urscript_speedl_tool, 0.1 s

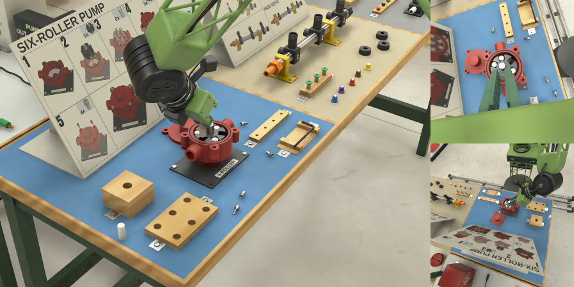R -12 683 1011, 35 79 51, 83 0 -56, 12. Camera 795, 1 59 81, 100 -1 0

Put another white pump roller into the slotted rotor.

speedl(in_tool([0.001, -0.001, 0.001, 0.00, 0.00, 0.00]), a=5)
rq_move(238)
